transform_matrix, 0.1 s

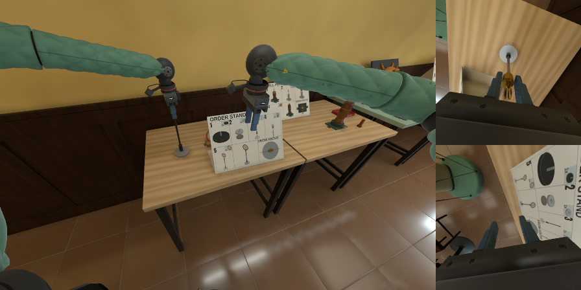R 641 -68 322, -1 0 -100, 95 30 -1, 46. L 786 298 263, 0 -1 -100, 87 49 0, 26. Camera 149 10 617, 76 8 -64, 10 -100 0
right matrix: -0.304 0.953 -0.005 0.641 0.953 0.304 -0.001 -0.068 0.000 -0.005 -1.000 0.322; gripper: 0.046
left matrix: -0.489 0.872 0.000 0.786 0.872 0.489 -0.006 0.298 -0.005 -0.003 -1.000 0.263; gripper: 0.026

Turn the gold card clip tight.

right matrix: -0.305 0.952 -0.005 0.641 0.953 0.305 -0.001 -0.068 0.001 -0.005 -1.000 0.322
left matrix: -0.483 0.875 0.000 0.786 0.875 0.483 -0.007 0.298 -0.006 -0.003 -1.000 0.263; gripper: 0.000
